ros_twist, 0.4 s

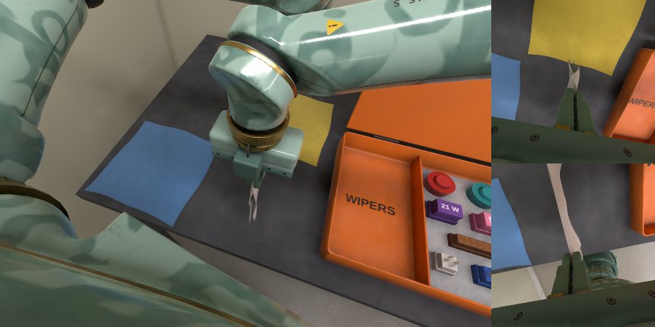R 313 109 181, 0 0 -100, 16 -99 0, 2. L 499 138 181, -1 1 -100, 16 -99 -1, 2. Base. Head 29 57. Camera 146 33 514, 47 26 -84, 48 -88 0

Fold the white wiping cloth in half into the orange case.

right_twist: {linear: {x: 0.000, y: 0.000, z: 0.000}, angular: {x: 0.00, y: 0.00, z: 0.00}}
right_gripper: {position: 0.001}
left_twist: {linear: {x: 0.000, y: 0.000, z: 0.000}, angular: {x: 0.00, y: 0.00, z: 0.00}}
left_gripper: {position: 0.000}
cmd_vel: {linear: {x: 0.000, y: 0.000}, angular: {z: 0.000}}
head: {pan: 0.00, tilt: 0.00}
